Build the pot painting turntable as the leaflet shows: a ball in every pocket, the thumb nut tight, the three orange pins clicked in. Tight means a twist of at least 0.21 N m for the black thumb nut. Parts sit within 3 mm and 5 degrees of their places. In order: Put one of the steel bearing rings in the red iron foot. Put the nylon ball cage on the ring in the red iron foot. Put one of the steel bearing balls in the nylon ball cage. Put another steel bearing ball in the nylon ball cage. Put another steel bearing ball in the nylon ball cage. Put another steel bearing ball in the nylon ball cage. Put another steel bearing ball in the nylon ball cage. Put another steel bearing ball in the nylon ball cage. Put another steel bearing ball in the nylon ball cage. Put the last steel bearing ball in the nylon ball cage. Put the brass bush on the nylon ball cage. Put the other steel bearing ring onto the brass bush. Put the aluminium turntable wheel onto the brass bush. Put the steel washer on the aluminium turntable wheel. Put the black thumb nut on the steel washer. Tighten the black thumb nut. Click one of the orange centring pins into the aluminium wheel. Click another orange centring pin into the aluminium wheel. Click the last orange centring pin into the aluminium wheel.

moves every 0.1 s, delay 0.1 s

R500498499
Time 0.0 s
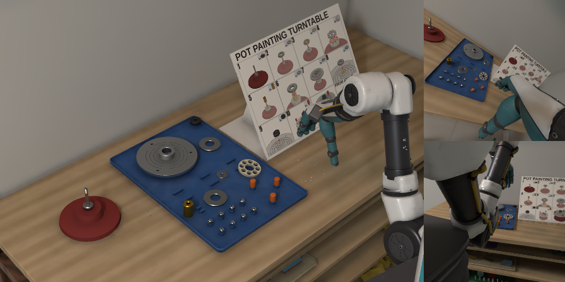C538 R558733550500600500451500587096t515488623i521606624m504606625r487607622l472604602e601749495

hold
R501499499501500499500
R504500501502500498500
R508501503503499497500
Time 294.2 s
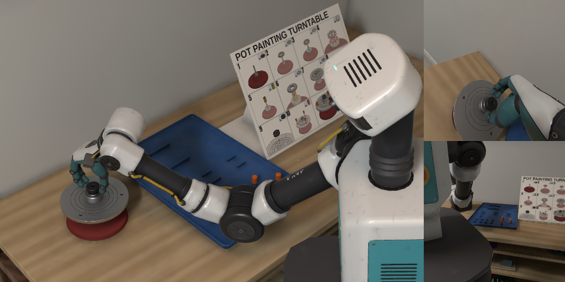C538 R432767556500600500415500552040t514519624i524575625m506574625r490541566l479539559e519757522

hold
hold
Rt501505500i500495500m500495500
hold
Ri500495500
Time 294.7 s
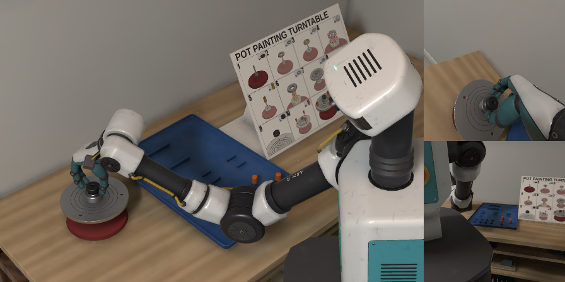C538 R432768556500600500415500552033t515523624i524571625m506571625r490541566l479539559e519757522

Rt500504500i500495500m500495500
Rt500504500i500495500m500495500
Rt500499500i500495500m500495500
Rt500501500i500499500m500499500
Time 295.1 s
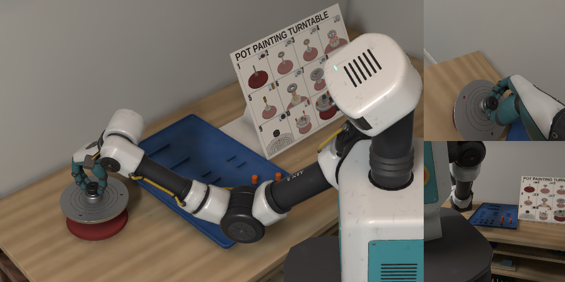C538 R432768556500600500415500552028t515524625i524566626m506566626r490541566l479539559e519757522

Rt501517496i499493498m500493497r500500499l500500499
Rt503533488i498486495m500487494r500500497l501500497
Rt505542481i497480492m499481491
Rt505540482r500500497
Rt505540482i497479493m499480491r500500497l501500498
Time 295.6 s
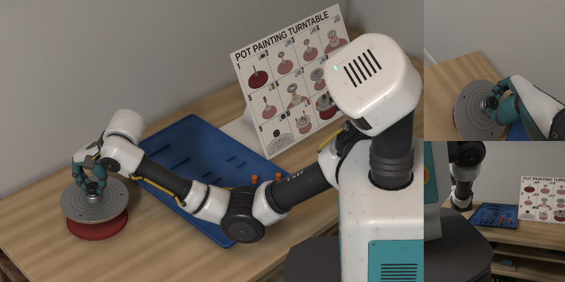C538 R432768556500600500415500552023t515527624i524565625m505566625r490540563l479539557e519757521

Ri497480493l500500498
Rr500500497l500500498
Rt503533486i497484494m500483493r500500497l500500498
R501498500500501501500m500484493l500501498
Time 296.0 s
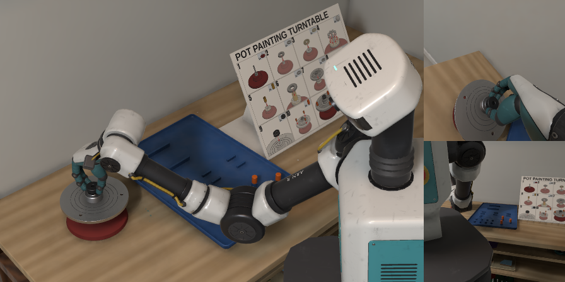C538 R432768556500600500415500552023t516527624i524565625m506566625r491540559l479539554e519757522

R501498500500505501500t503536484i497482493m499482492r499501497l500501498
R501498499500508500500t502533486i498484494m499484493l500501498
R501498499500507500500t503537484i498482493m499482492
Rt505540482i497480493m499480491r500501499l500501499
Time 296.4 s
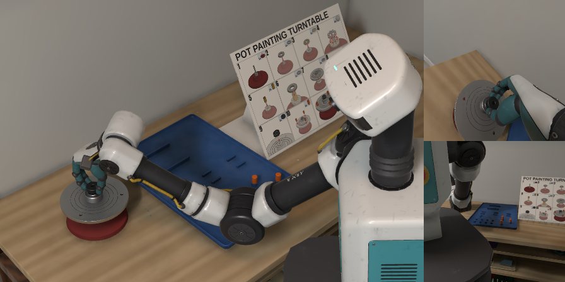C538 R432768556500600500419500559023t514527624i524564625m506566625r490541557l478540552e518757520

Rt505540481r500502499
Rl500501499
hold
R501498500501503500500
R501498500501508500500
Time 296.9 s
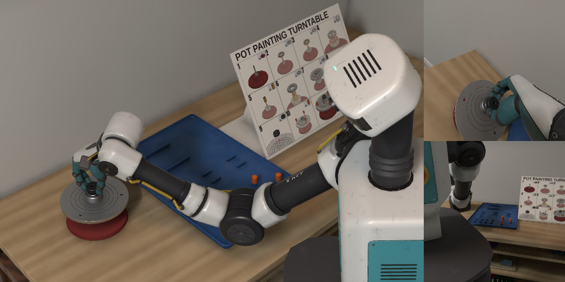C538 R432768555499600499419500559022t514527624i524564625m505566625r490543556l478542551e518757520

R501498500500509499500
R501498500500506499500
Rt509540482m500479490
hold
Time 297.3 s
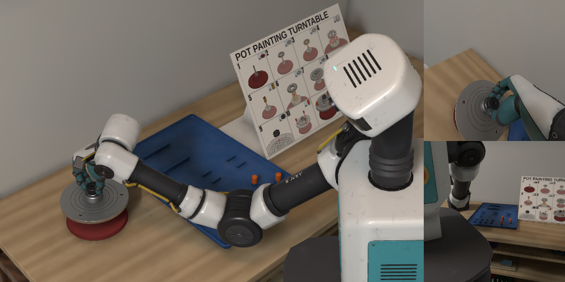C538 R431768555500600500425500566022t512527624i524564625m505566625r490543556l478542551e517757518

hold
R502498500500504500500
R502498500500508500500
hold
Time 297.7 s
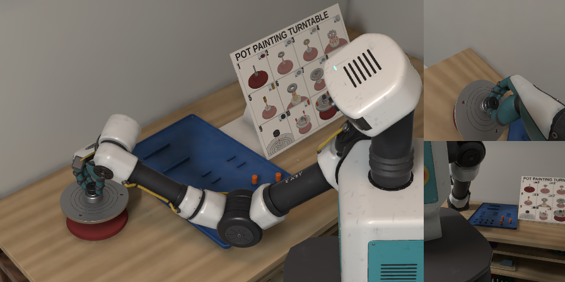C538 R432768556500600500428500569022t513528624i524564625m504565625r490543556l478542551e517756517

R501497499
hold
hold
R501498499500505500500t510540481i497480492
R501498499501508500500
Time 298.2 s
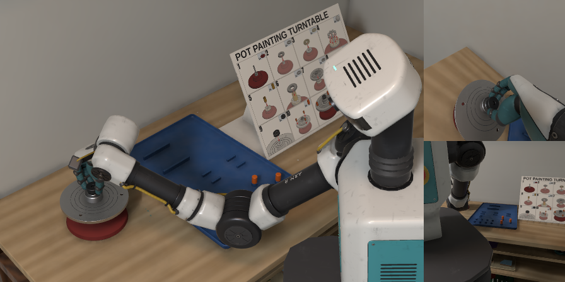C538 R432768555500600500430500571022t512528624i524564625m504565625r490543556l478542551e516756517

R501498499501507500500
hold
Rt512539482
hold
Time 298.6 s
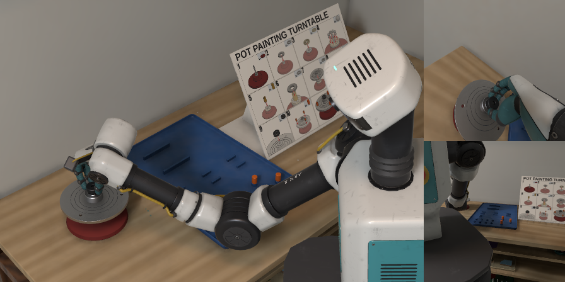C538 R432768556500600500435500576021t511528624i526563625m504565625r490543556l478542551e516756516

hold
R501497499500504500500t513540481
R501497499500508500500i495480491
hold
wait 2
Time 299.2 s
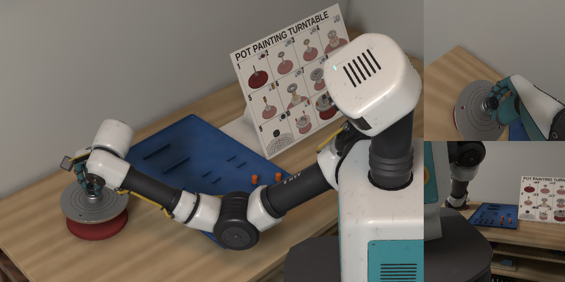C538 R431768555500600500440500580021t512528624i525563625m504565625r490543556l478542551e515755515

hold
R502498499500504500500
R502498500500507500500t514540481i495480492
hold
hold
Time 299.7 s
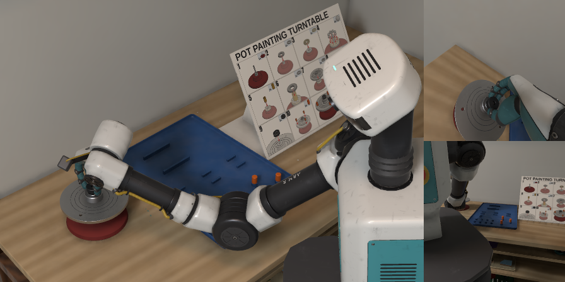C538 R431768555500600500444500583021t512528624i525563625m504566625r490543556l478542551e514755514

hold
Rt508522493i497489496m501489496
Rt499500500i501500500m500499500
Rt500498500i500502500m500502500
R502498499t500496500i500504500m499504500
R501498499500501500500t502493500i500507500m500507500r500499502l500499501
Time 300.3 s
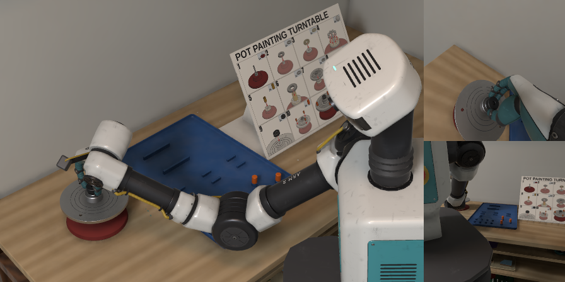C538 R432768556500600500444500583026t511526624i525565625m504567625r490543556l478542551e514755514

Rt503494500i499508500m501507500r500497503l501498505
Rt502497500m502502500r500498506l500499504
Rt502500500i499502500r500499504l501498504
Ri499499500r500500503l501499504
